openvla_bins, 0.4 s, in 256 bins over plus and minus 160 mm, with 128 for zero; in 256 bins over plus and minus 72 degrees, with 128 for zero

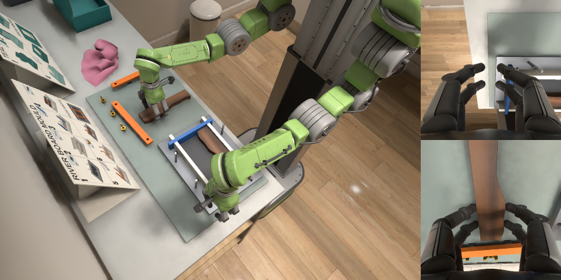R -214 -117 1144, -7 52 85, 60 70 -38, 49, tips 18 -32 147, 18 33 147, -18 32 147, -18 -32 147. L 25 195 870, -7 52 85, -58 -72 38, 20, tips 19 18 147, 18 -18 147, -18 -18 146, -18 17 146. Base. Camera 1789, 7 -52 -85

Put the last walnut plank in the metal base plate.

127 129 129 128 128 128 61 128 144 123 128 107 121 128 109 122 128 147 122 128 128 128 128 128 128 40 128 128 128 128 128 128 128 128 128 128 128 128 128 128 128
